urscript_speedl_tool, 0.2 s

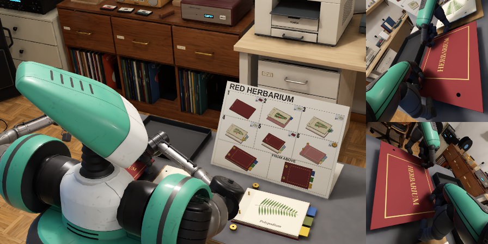R -214 1113 1373, -4 99 10, -46 -11 88, 29, tips 16 16 107, 16 78 107, 6 44 74, -10 40 66, -22 39 59. L -365 1110 1453, 9 100 3, -99 10 -14, 29, tips 15 -17 107, 16 -78 107, 6 -43 74, -10 -40 66, -21 -39 59. Base. Camera 1131, -4 56 83, 100 7 0

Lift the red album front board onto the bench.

speedl(in_tool([0.000, -0.003, 0.010, 0.00, 0.00, 0.00]), a=5) # right
rq_move(216) # right
set_thumb([-0.005, 0.000, 0.000]) # right
set_index([0.000, 0.000, 0.000]) # right
set_middle([0.000, 0.000, 0.000]) # right
set_ring([0.000, 0.000, 0.000]) # right
set_little([0.000, 0.000, 0.000]) # right
speedl(in_tool([-0.005, 0.001, 0.013, 0.00, 0.00, 0.00]), a=5) # left
rq_move(217) # left
set_thumb([-0.002, 0.005, 0.000]) # left
set_index([0.000, 0.000, 0.000]) # left
set_middle([0.000, 0.000, 0.000]) # left
set_ring([0.000, 0.000, 0.000]) # left
set_little([0.000, 0.000, 0.000]) # left
set_base([0.000, 0.000, 0.00])
